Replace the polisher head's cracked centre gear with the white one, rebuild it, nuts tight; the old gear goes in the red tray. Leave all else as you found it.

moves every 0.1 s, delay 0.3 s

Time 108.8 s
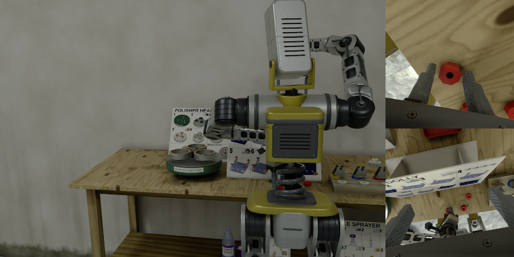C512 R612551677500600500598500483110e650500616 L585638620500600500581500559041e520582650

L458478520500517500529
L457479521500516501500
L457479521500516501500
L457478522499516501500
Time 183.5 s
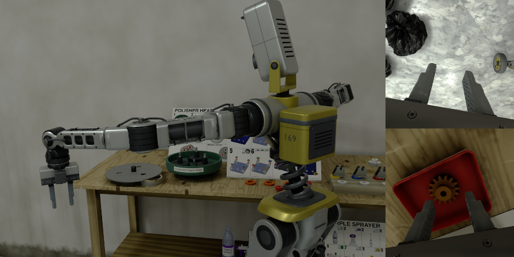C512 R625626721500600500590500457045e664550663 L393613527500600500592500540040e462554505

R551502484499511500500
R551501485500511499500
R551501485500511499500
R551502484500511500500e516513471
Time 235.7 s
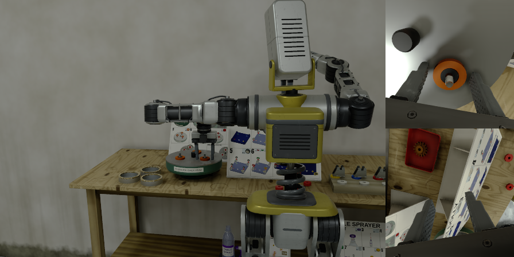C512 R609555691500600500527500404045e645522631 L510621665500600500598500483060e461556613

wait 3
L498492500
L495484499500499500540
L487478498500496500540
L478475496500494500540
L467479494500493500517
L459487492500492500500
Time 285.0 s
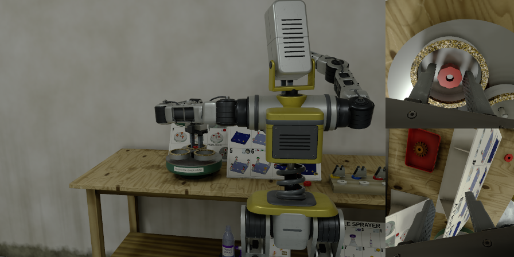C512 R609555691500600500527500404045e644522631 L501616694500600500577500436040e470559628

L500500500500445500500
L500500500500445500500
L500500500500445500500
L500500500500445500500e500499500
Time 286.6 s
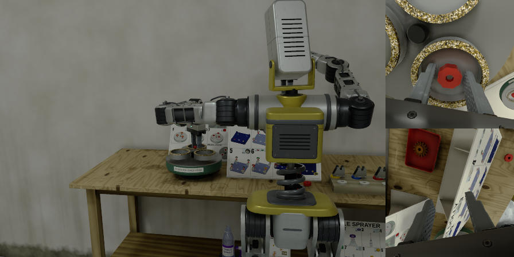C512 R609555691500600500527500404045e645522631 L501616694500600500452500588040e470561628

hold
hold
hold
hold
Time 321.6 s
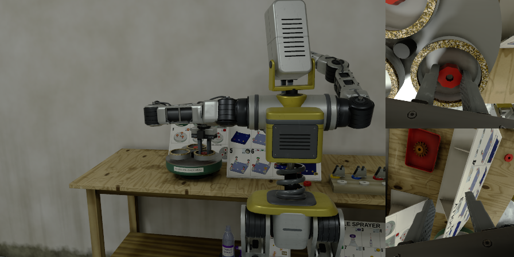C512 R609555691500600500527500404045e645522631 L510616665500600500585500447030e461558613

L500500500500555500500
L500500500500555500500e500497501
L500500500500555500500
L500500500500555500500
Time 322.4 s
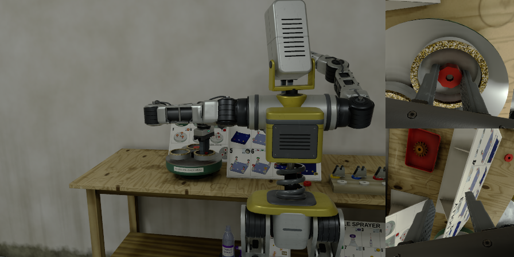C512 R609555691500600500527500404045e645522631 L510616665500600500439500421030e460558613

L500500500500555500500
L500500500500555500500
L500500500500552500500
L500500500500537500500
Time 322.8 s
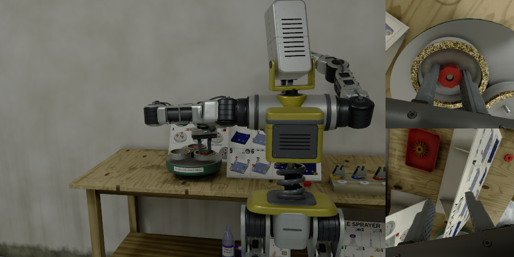C512 R609555691500600500527500404045e645522631 L510616665500600500400500492030e460558613

L500500500500519500510
L500500500500507500500
hold
hold
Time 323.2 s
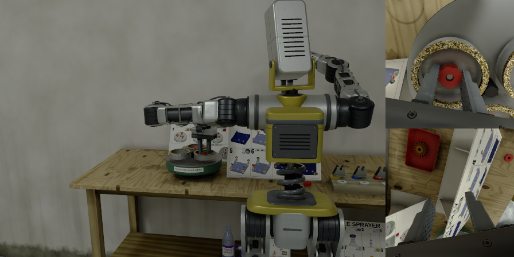C512 R609555691500600500527500404045e645522631 L510616665500600500414500551030e461558613

L500500500500500500500
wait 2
L500500500500477500500e500497501
L500500500500454500500
L500499500500445500500
L500500500500445500500
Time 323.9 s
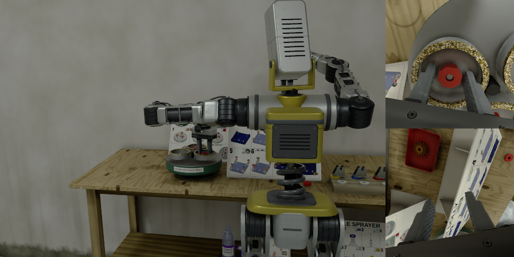C512 R609555691500600500527500404045e645522631 L510616665500600500417500556040e461558613

L500500500500445500500
L500500500500445500500
L500500500500445500500
L500500500500445500500
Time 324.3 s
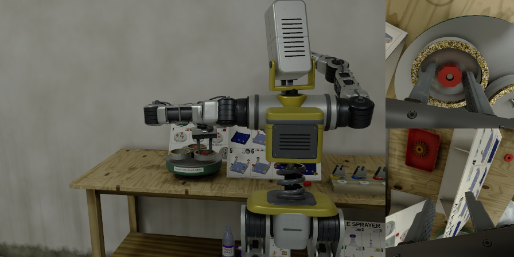C512 R609555691500600500527500404045e645522631 L510616665500600500401500484040e460558613

L500500500500445500500
L500500500500445500500e500497501
L500500500500445500500
L500500500500445500500
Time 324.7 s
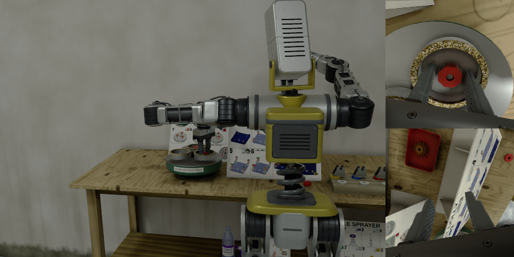C512 R609555691500600500527500404045e645522631 L510616665500600500446500416040e460558613

L500500500500445500500
L500500500500445500500
L500500500500445500500
L500500500500446500500
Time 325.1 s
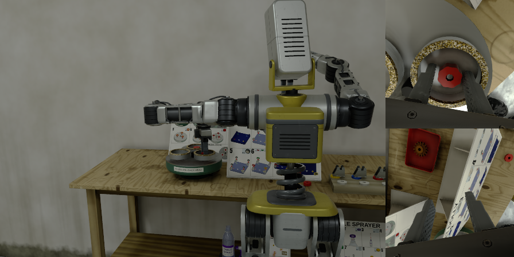C512 R609555691500600500527500404045e645522631 L510616665500600500526500403040e460557613

L500500500500446500500
L500500500500445500500
L500500500500445500500
L500500500500445499500
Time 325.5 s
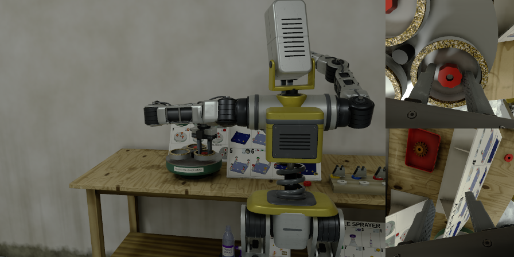C512 R609555691500600500527500404045e645522631 L510616665500600500589500454040e461558613

L500500500500445499500e500496501
L500500500500445500500
L500500500500445500500
L500501500500445500500
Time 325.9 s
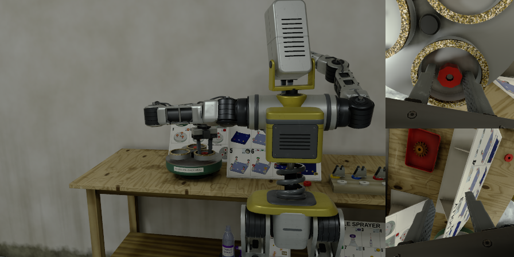C512 R609555691500600500527500404045e645522631 L510616665500600500594500534040e461558613

L500500500500445500500
L500500500500448500500
L500500500500464500500
L500500500500481500500
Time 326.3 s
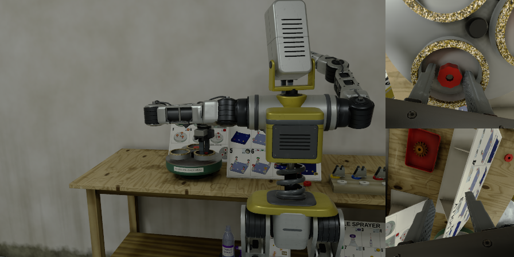C512 R609555691500600500527500404045e644522631 L510616665500600500537500593040e461558613

hold
L500500500500498500500
hold
L500500500500500500460
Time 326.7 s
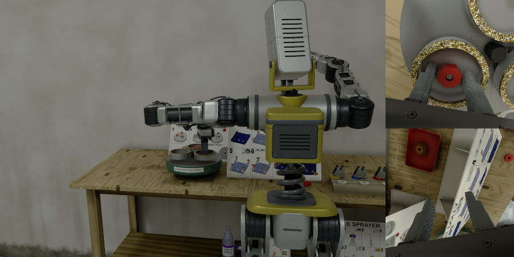C512 R609555691500600500527500404045e644522631 L510616665500600500483500598040e461558613

hold
hold
hold
hold
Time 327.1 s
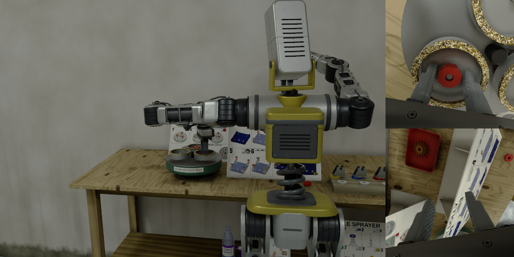C512 R609555691500600500527500404045e644522631 L510616665500600500481500598030e461558613

hold
L500500500500524500500
L500500500500547500500
L500500500500554500500
L500500500500555500500
L500500500500555500500
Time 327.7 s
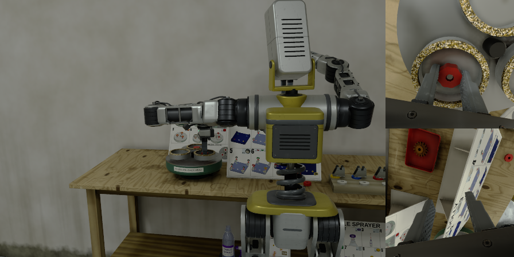C512 R609555691500600500527500404045e644522631 L510616665500600500505500600030e461558613

L500500500500555500500
L500500500500555500500
L500500500500555500500e499496500
L500500500500555500500
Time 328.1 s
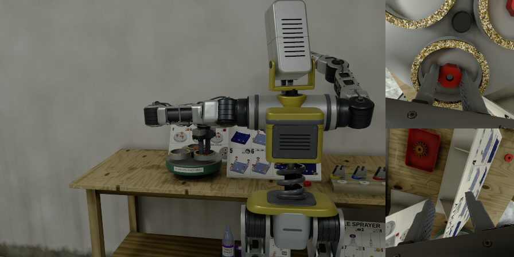C512 R609555691500600500527500404045e644522631 L510617665500600500577500564030e461558613

L500500500500555500500
L500500500500556500500
L500500500500556500500
L500500500500555500500
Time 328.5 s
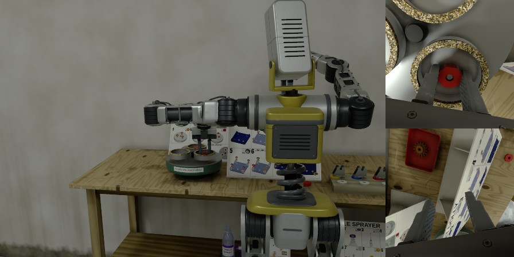C512 R609555691500600500527500404045e644522631 L510617665500600500599500486030e461558613

L500500500500555500500
L500500500500555500500
L500500500500555500500
L500500500500555500500
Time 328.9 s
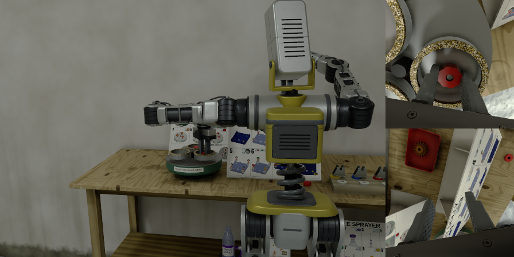C512 R609555691500600500527500404045e644522631 L510617665500600500556500417030e460558613

L500500500500555500500
L500500500500555500500
L500500500500555500500e500497501
L500500500500555500500
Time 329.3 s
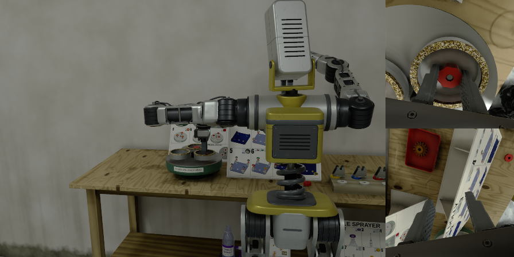C512 R609555691500600500527500404045e644522631 L510617665500600500486500401030e460558613

L500500500500554500500
L500500500500548500500
L500500500500540500500
L500500500500534500500
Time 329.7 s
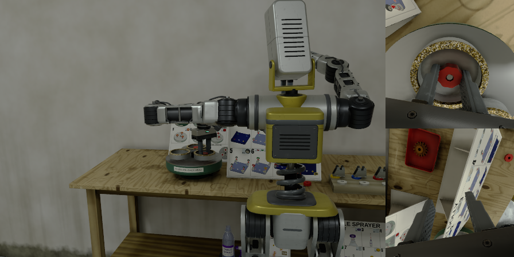C512 R609555691500600500527500404045e644522631 L510617665500600500412500453030e460557613

L500500500500530500500
L500500500500525500500
L500500500500520500500
L500500500500513500500
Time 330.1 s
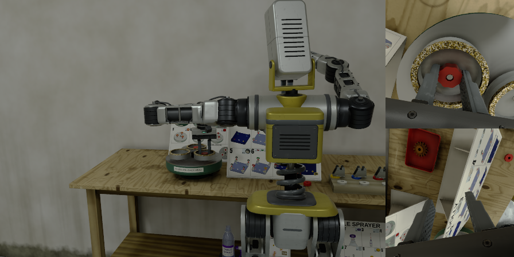C512 R609555691500600500527500404045e644522631 L510617665500600500400500502030e460558613

hold
hold
L500500500500502500511
hold
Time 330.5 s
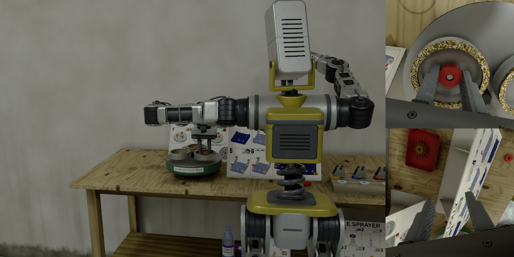C512 R609555691500600500527500404045e644522631 L510617665500600500404500529030e461558613

hold
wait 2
L500500500500502500500
hold
hold
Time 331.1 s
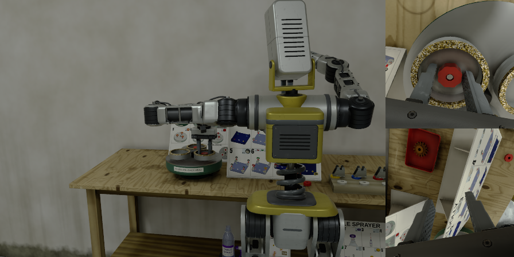C512 R609555691500600500527500404045e644522631 L510617665500600500405500530039e461558613

L500492500500496500500
L501485499500491500500
L506480498500486500500
L514478496500483500500
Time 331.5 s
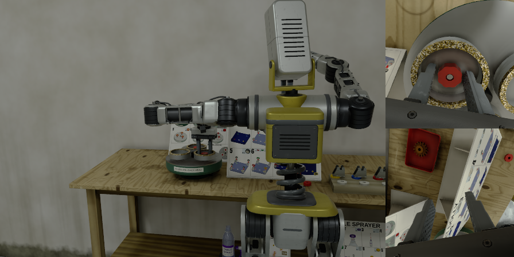C512 R609555691500600500527500404045e644522631 L510616665500600500405500531041e461558613

L526485492500482500500
L536493489500481500500e510501520
L541498487500481500500
L543501486500481500500
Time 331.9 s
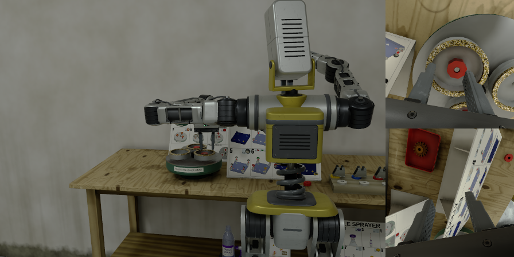C512 R609555691500600500527500404045e644522631 L514608664500600500400500509041e461557614

L544506486499481500500
L544509486499481500500
L543510486500480500500
L543511486500480500500e529510529
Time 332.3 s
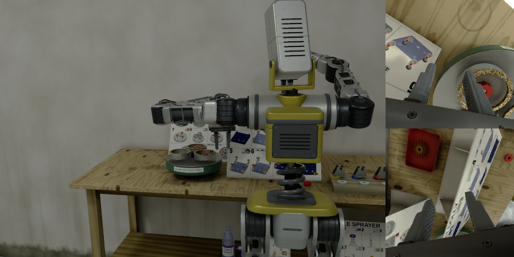C512 R609555691500600500527500404045e645522632 L532607658500600500402500481041e467559624

L543511486500481499500
L543511486500481499500
L543512486500480500500
L543511486500480500500
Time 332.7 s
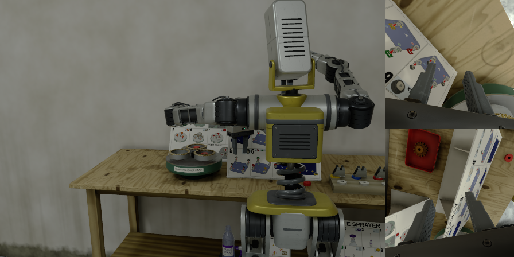C512 R609556691500600500527500404045e645522631 L551612652500600500412500453041e479564638

L543511486500481500500
L543511486500481500500
L543511486500481499500
L543511486500481499500
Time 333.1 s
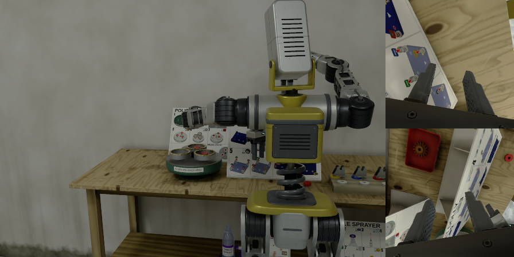C512 R609555691500600500527500404045e644522631 L570617645500600500429500429041e497570648

L543511486500481500500
L543511486500481500500
L543511486500481499500
L542511486500481499500
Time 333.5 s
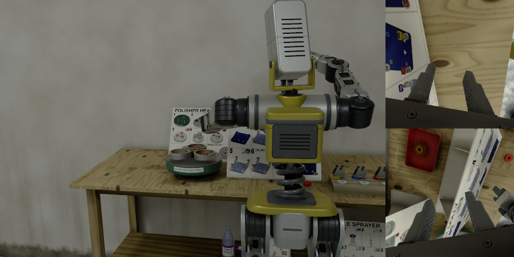C512 R609555691500600500527500404045e644522631 L589622639499600500452499412041e517576653

L540513487500481500500
L536514489501482500500
L526514492501485499500
L515514495500489499500e512504495
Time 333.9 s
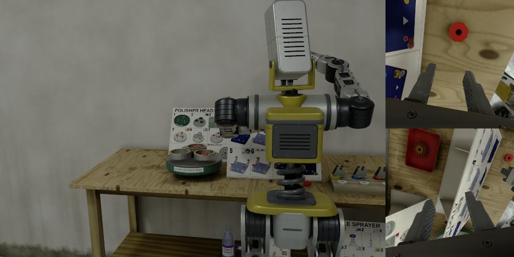C512 R609555691500600500527500404045e644522631 L608627633500600499480499402041e537582651

L506508498e504502498
L501502500e500502499
L500500500e499500500
hold
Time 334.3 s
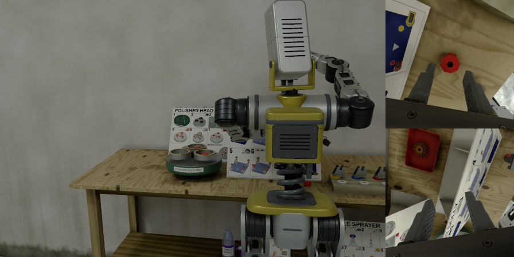C512 R609556691500600500527500404045e644522631 L618633629499600500500500400041e548585647

L500501500
L500503500
L500506500500501500500
L500510500500502500500
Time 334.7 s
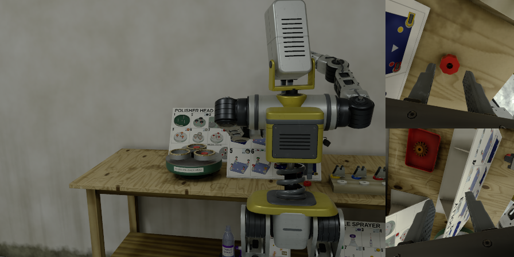C512 R609555691500600500527500404045e645522631 L618633629500600500500500400041e548585647

L500513500500503500500
L500514500500504500500
L500513500500504500500
L500510500
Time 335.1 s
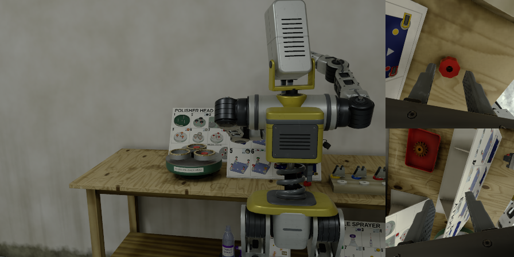C512 R609555691500600500527500404045e645522631 L618636629500600500498500400041e548586647

L500508500500501500500
L500504500500501500500
hold
hold
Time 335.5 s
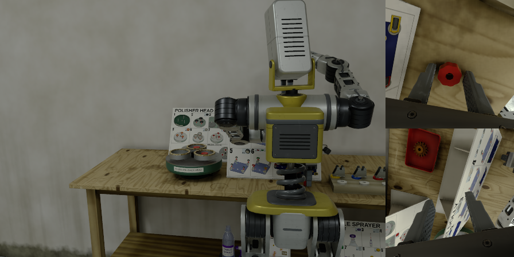C512 R609555691500600500527500404045e645522631 L618642629500600500493500400041e548588646

L500500500
L500500500500500500460
hold
hold
hold
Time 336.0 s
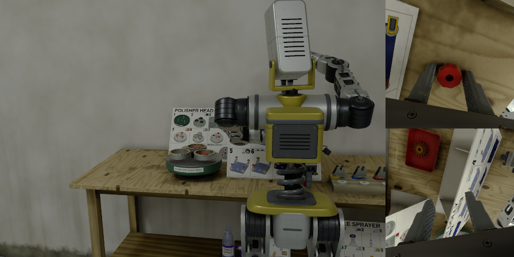C512 R609555691500600500527500404045e645522631 L618642629500600500492500400041e548588645

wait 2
L499495501
L496489501500499500500
L487484504500495500500
L477481507500491500500
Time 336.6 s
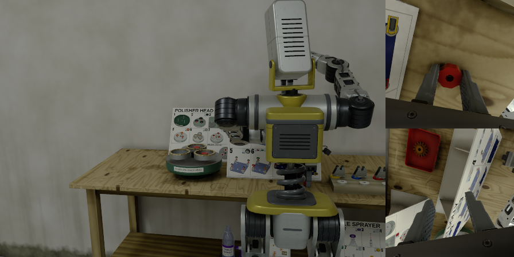C512 R609555691500600500527500404045e645522631 L618642629500600500492500400030e548588645

L465481511500487500500
L456483513500484500500
L453484514500483500500
L452484514500482501500
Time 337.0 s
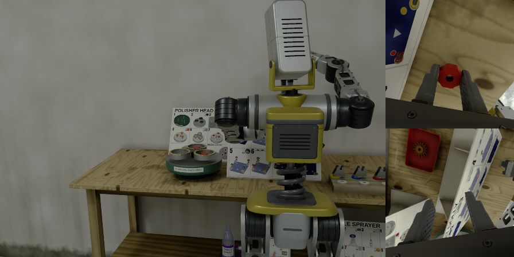C512 R609555691500600500527500404045e645522631 L611635632500600500502500400030e542587648

L452484514500482501500e452484502
L452484515500482501500e450476501
L452484515499482500500e450480494
L452483514499482500500e451484488
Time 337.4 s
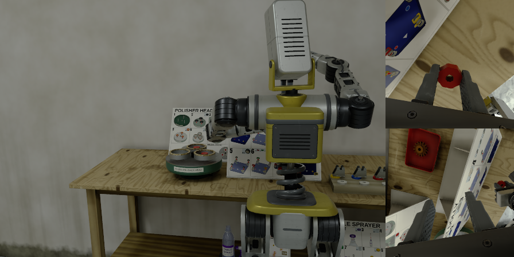C512 R609555691500600500527500404045e645522631 L590627638500600500528500404030e522585650

L452483514500482501500
L453484515500483501500
L453484515500483500500
L452483514500482500500
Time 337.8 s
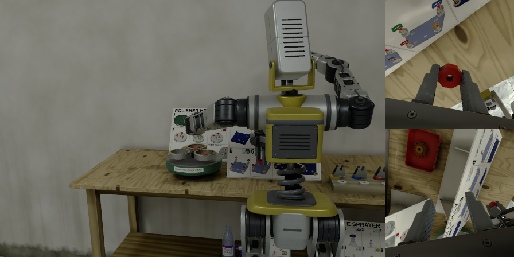C512 R609556691500600500527500404045e644522631 L571621644501600500550500414030e500576648

L452484514500482501500
L452484514500483501500
L452485515500483500500
L452487515500482500500
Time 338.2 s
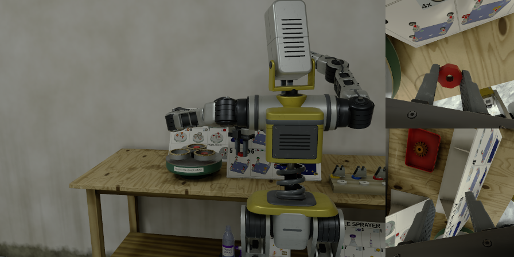C512 R609555691500600500527500404045e644522631 L548613651500600500574500433030e480569637

L451491515500482501500
L450494515500482501500
L450496515500482500500
L450497515500483500500
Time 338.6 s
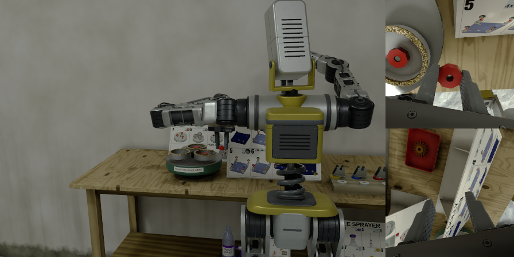C512 R609555691500600500527500404045e644522631 L529607657501600500588500452030e466562623

L450497515500483500500
L450497515500482501500
L452500514500483501500
L457504513500485501500
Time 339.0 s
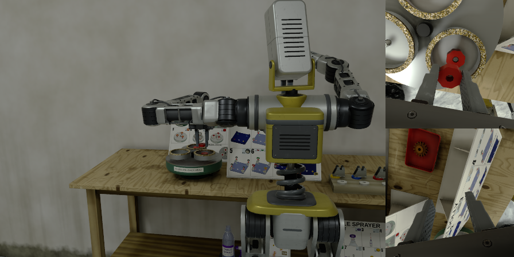C512 R609555691500600500527500404045e644522631 L505605665501600500598499480030e459557610

L468511510501489501500
L479518506501493500500
L490517503500496500500
L497512501
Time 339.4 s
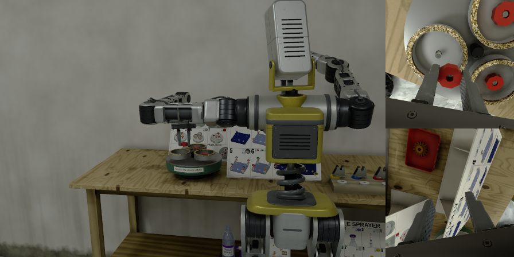C512 R609555691500600500527500404045e644522631 L485606671500600500600500505030e457554604

L501506500
L501502500
hold
hold
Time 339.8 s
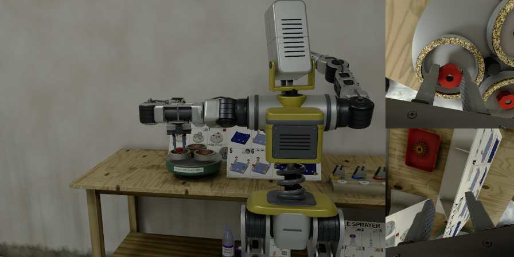C512 R609555691500600500527500404045e644522631 L481612672500600500600500510030e457554604

hold
L500501499
L500503499
L500504500
L500505500
L500506500
